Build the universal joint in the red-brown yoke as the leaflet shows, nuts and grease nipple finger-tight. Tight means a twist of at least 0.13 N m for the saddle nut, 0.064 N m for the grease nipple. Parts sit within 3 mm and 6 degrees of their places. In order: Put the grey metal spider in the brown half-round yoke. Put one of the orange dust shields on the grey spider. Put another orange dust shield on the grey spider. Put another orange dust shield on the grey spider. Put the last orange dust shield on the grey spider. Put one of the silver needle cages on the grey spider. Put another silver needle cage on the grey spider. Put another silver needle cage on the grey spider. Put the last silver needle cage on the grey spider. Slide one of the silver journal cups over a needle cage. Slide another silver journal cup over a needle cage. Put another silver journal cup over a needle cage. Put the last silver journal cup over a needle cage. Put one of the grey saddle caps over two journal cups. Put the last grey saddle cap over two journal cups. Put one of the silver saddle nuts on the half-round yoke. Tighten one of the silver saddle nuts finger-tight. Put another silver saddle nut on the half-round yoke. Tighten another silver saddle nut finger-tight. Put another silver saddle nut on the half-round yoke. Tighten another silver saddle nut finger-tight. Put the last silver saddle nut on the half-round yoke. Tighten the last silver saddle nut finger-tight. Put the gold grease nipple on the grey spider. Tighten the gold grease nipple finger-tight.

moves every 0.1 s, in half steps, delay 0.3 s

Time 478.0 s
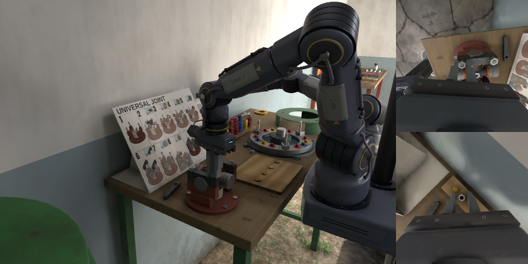C520 R501623598449585487475500597027e604556580 L514602447500600500439500579016e561506396

L504498499500622500500e475540464
L504498499500624500500
L504498499500622500500e473548465
L504498499499624498500
L504498499499622498500e472554469
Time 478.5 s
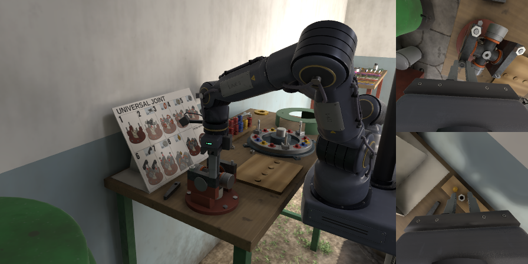C520 R501623598449585487475500597027e604556580 L514602447500600500543500590016e557513388

L502498499500622500500
L502498499500624500500e472556474
L504498499500622500500
L504498499500624500500
L504498499500624500500e476554485
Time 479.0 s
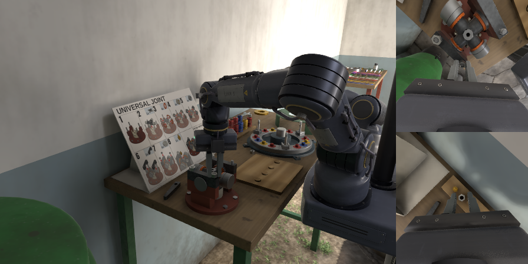C520 R501623598449585487475500597027e604556580 L514602447500600500600500503016e551526380

L504498499500622500500
L504498499500624500500e475556490
L504498499500624500500
L504498499500598500500
L504498499500552500500
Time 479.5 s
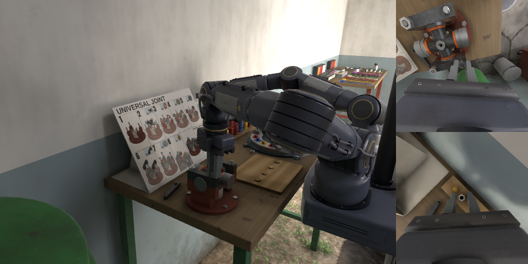C520 R501623598449585487475500597027e604556580 L514602447499600500549500413016e545539375

hold
hold
hold
L504498499500500500510
L504498499500500500508
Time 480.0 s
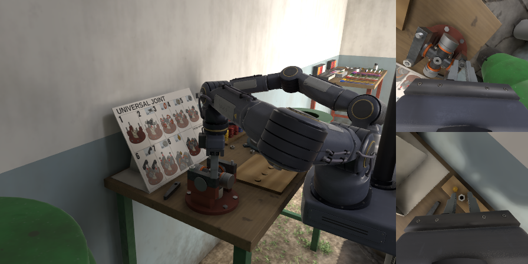C520 R501623598449585487475500597027e604556580 L514602447499600500495500400016e542546373

hold
hold
L503498501500498500500
hold
L503498501500474500500
L502498499500430500500e506480504
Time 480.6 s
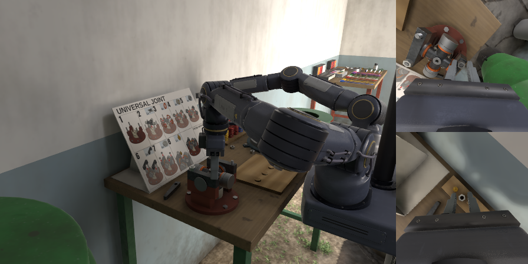C520 R501623597449585487475500597027e604556580 L514602446499600500495500400024e543546373

L502498499500396500500
L502498499500384500500
L504498499500382500500e517454513
L502498499500382500500
L503500501500384500500
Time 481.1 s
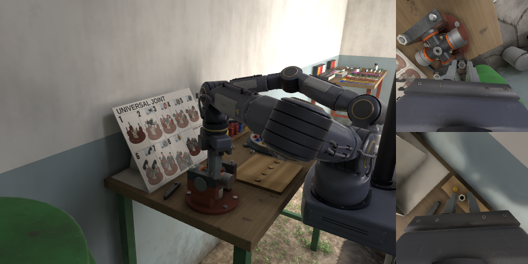C520 R501623597449585487475500597027e604556580 L514602447500600500545500411024e544542374

L503498501500382500500e518452521
L504498501500382500500
L502498499500380500500e519456523
L502498499500380500500
L502498499500382500500e519456529
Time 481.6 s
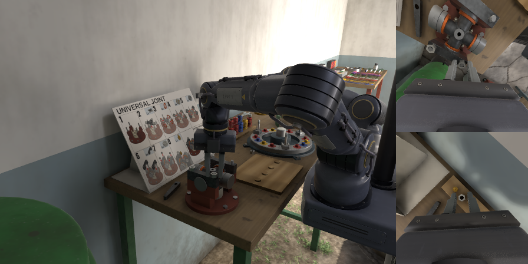C520 R501623598449585487475500597027e604556580 L514602447500600500600500495024e549529378

L503498501500384500500
L503498501500382500500e518460532
L502498499500384500500
L504498499500382500500e517468530
L502498499500382500500
